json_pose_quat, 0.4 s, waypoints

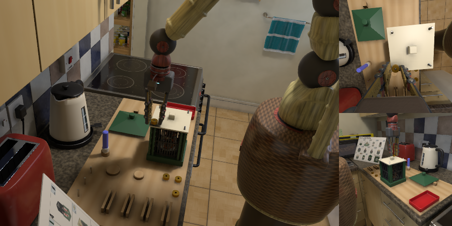R 497 214 1111, 1 1 -100, -98 -22 -1, 30. Camera 115 1074 1738, 30 -79 -54, -90 -42 11
{"arm": {"position": [0.497, 0.214, 1.111], "rotation": [0.005, -0.781, 0.624, -0.002], "gripper": 0.030}}

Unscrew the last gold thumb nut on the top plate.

{"arm": {"position": [0.497, 0.215, 1.111], "rotation": [0.004, -0.421, 0.907, 0.002]}}
